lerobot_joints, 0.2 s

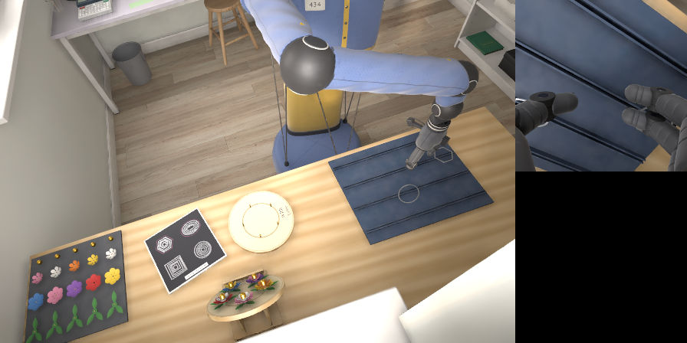R joints 100 -6 -110 100 -68 6 66, 581 249 833, -1 -1 -100, -64 77 0, 53, tips 0 -38 162, 15 37 164, -15 37 164. Torso joints 663. Base. Camera 1193 -225 1848, -53 -7 -84, 7 99 -13
{"j1.pos": 99.8, "j2.pos": -5.6, "j3.pos": -110.2, "j4.pos": 100.2, "j5.pos": -67.9, "j6.pos": 6.4, "j7.pos": 65.7, "grip.pos": 35, "thumb_x.pos": 0.0, "thumb_y.pos": -38.5, "thumb_z.pos": 162.3, "index_x.pos": 15.2, "index_y.pos": 36.6, "index_z.pos": 164.0, "middle_x.pos": -15.2, "middle_y.pos": 36.9, "middle_z.pos": 163.6, "t1.pos": 663.2, "forward.pos": 0.0, "left.pos": 0.0, "turn_left.pos": 0.0}

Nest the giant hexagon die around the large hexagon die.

{"j1.pos": 99.0, "j2.pos": -10.5, "j3.pos": -109.4, "j4.pos": 96.4, "j5.pos": -68.4, "j6.pos": 6.8, "j7.pos": 66.6, "grip.pos": 34, "thumb_x.pos": 0.0, "thumb_y.pos": -38.6, "thumb_z.pos": 162.2, "index_x.pos": 15.2, "index_y.pos": 35.9, "index_z.pos": 164.1, "middle_x.pos": -15.2, "middle_y.pos": 36.9, "middle_z.pos": 163.7, "t1.pos": 663.7, "forward.pos": 0.0, "left.pos": 0.0, "turn_left.pos": 0.0}
